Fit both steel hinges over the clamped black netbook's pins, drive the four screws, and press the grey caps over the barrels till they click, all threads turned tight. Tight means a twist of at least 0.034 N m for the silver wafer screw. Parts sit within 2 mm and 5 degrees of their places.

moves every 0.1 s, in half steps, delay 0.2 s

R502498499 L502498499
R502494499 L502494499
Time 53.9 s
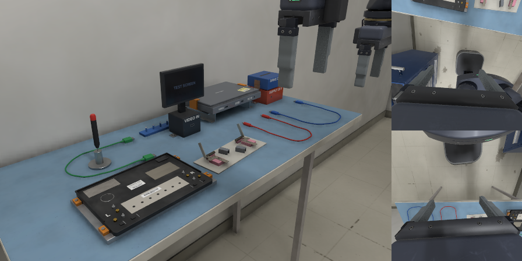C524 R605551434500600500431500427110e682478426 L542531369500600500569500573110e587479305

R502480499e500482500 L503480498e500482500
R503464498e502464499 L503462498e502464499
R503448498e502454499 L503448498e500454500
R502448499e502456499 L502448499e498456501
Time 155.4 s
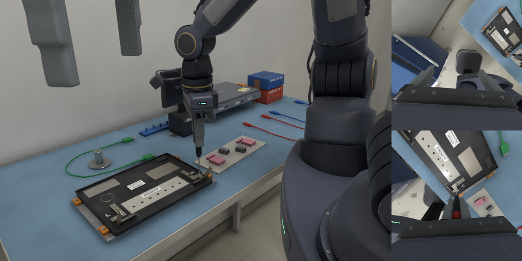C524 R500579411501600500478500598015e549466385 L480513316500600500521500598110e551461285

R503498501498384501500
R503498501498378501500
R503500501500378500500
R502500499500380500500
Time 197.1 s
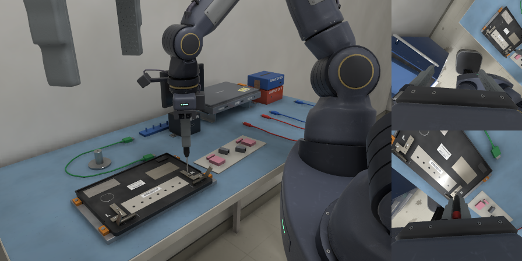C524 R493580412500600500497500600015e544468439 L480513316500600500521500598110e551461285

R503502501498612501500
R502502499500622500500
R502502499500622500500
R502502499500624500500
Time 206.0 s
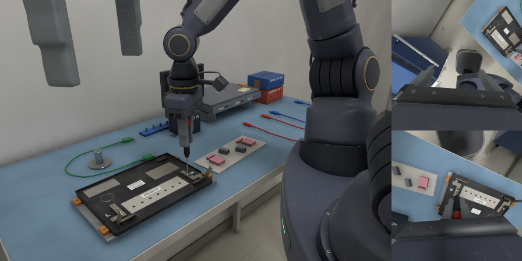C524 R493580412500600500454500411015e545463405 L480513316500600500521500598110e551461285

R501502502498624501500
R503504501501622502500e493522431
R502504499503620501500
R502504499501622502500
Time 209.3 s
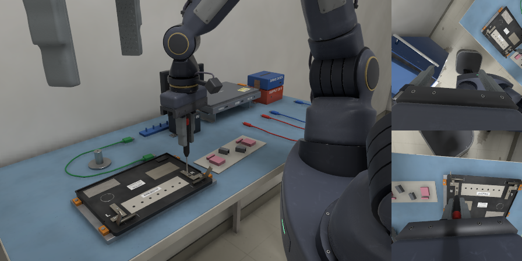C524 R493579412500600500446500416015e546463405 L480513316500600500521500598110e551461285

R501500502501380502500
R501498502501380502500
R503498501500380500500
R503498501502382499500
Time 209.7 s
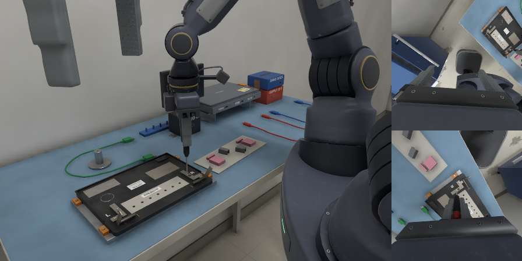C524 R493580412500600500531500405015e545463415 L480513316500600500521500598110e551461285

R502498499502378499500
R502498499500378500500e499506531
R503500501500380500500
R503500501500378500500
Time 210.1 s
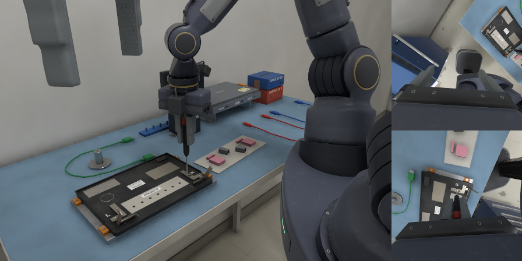C524 R493579412500600501593500463015e545464424 L480513316500600500521500598110e551461285

R503500501500380500500
R503498501500378500500
R503498501500380500500
R502498499500382500500
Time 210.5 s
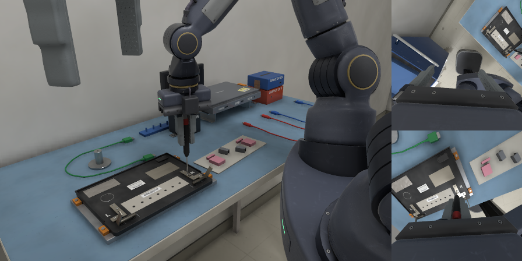C524 R493579412500600500588500548015e545465430 L480513316500600500521500598110e551461285

R502500499500392500500e498508520
R502502499500416500500
R502502499500450500500
R503504501
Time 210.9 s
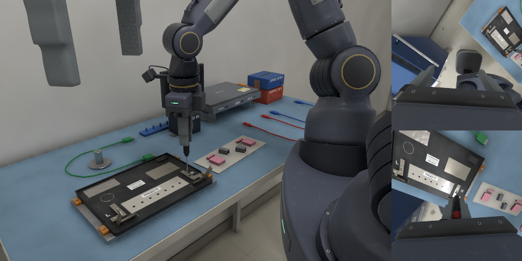C524 R493579412500600500522500597015e545467436 L480513316500600500521500598110e551461285

R503504501500502500500
R503504501500538500500
R503502501500570500500
R503502501500598500500
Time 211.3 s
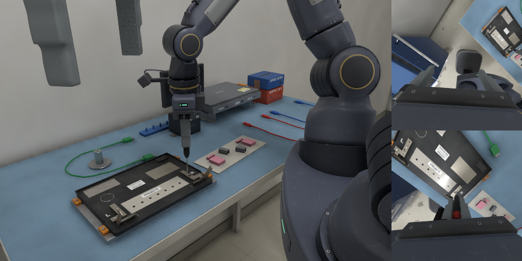C524 R493580412500600500502500600015e544468437 L480513316500600500521500598110e551461285

R503502501500614500500
R502502499500624500500
R502502499500622500500e499490462
R502502499498622501500
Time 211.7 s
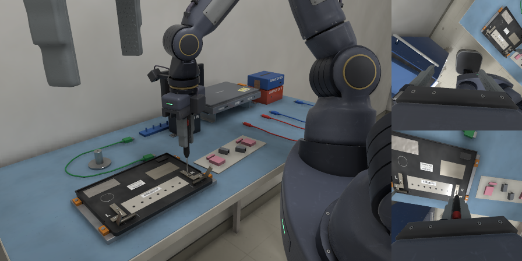C524 R493580412500600500561500579015e544466433 L480513316500600500521500598110e551461285

R502502499498622501500
R502502499498626501500
R502502499500624500500
R502502499500622500500
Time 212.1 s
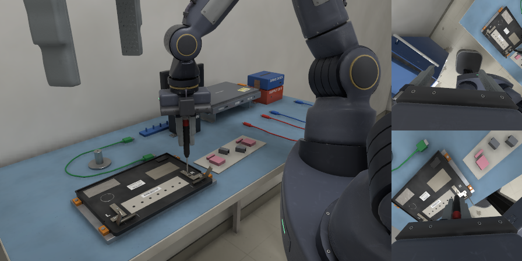C524 R493580412500600500600500504015e545464426 L480513316500600500521500598110e551461285

R502502499499626503500e498496453
R502502499499626503500
R502502499500622500500
R500502500498622501500
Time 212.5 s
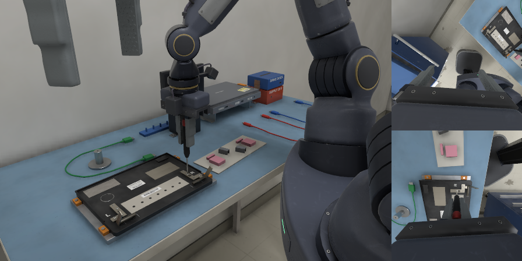C524 R493580412500600500566500425015e545463418 L480513316500600500521500598110e551461285

R500502500498624501500
R502502499499626503500e496506440
R502504499501626502500
R502504499501622502500
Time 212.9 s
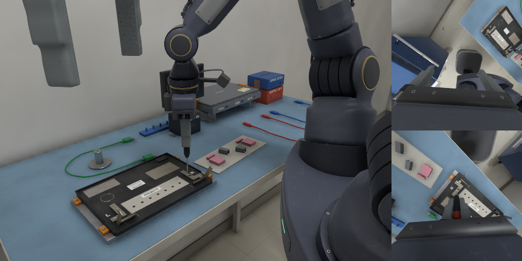C524 R493580412500600500486500401015e545463409 L480513316500600500521500598110e551461285

R500504500500624500500
R501504502498624501500
R503506501501624502500
R503508501501624502500
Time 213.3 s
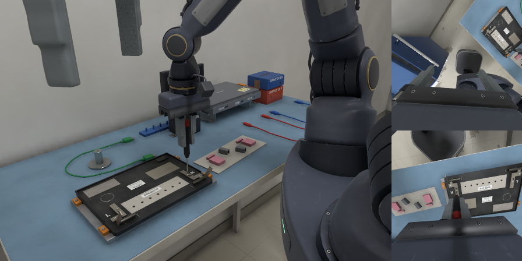C524 R493580412500600500414500449015e544465397 L480513316500600500521500598110e551461285

R502508499501624502500e488532426
R503508501500618500500e488536431
R503508501500610500500
R503508501500582500500
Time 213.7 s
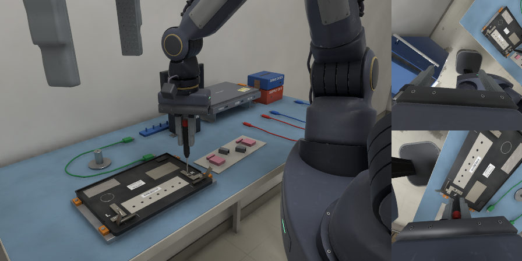C524 R493580412500600500405500532015e543469384 L480513316500600500521500598110e551461285

R502508499501546502500
R503508501500522500500
hold
hold
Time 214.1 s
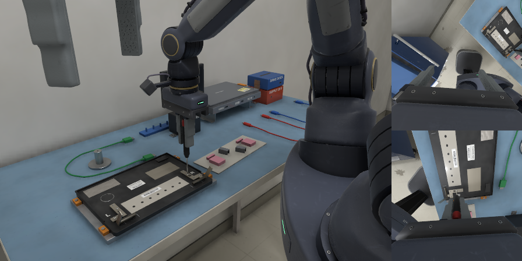C524 R493580412500600500438500579015e542474375 L480513316500600500521500598110e551461285

hold
R503508501500514500500
R503508501500528500500
R503508501500550500500
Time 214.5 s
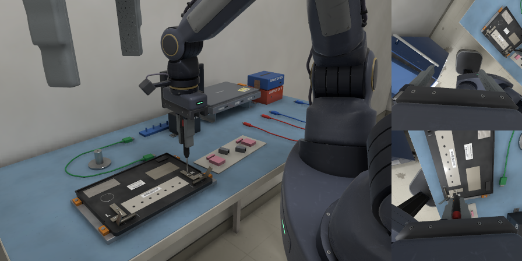C524 R493580412500600500441500581015e542474375 L480513316500600500521500598110e551461285

R503508501500570500500
R503508501500582500500
R503508501500578500500
R503508501501558502500
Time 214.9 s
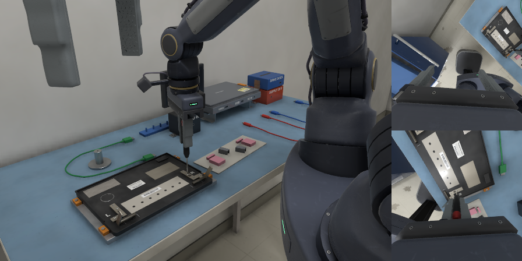C524 R493580412500600500470500595015e541477370 L480513316500600500521500598110e551461285

R503508501501534502500
R503508501500516500500
hold
R503508501498504501500
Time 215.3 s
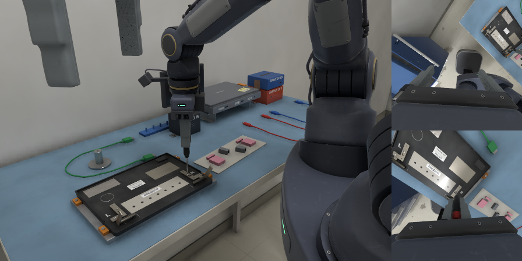C524 R493580412500600501510499600015e541481365 L480513316500600500521500598110e551461285

hold
hold
R502502499
R502494499
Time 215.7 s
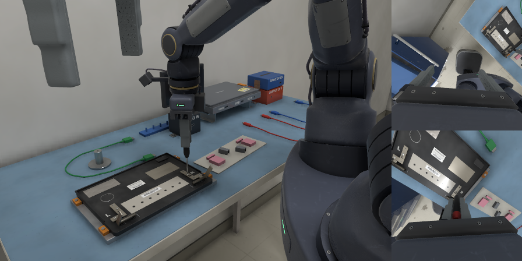C524 R493580412500600500512500599015e541481365 L480513316500600500521500598110e551461285

R502478499500500500500e509498495
R500466500500492500500e515490498
R497472495500468500500e514484508
R492484491500442500500
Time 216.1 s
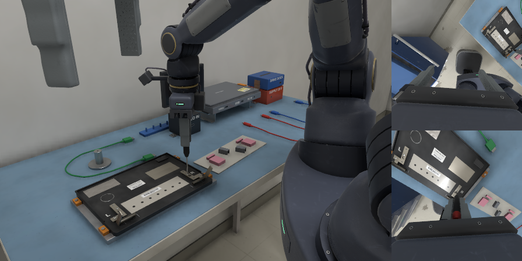C524 R493579412500600500512500599015e542481365 L479513316500600500521500598110e551461285

R486494487500412500500
R481498483500392500500
R479498480500380500500
R479498480500380500500
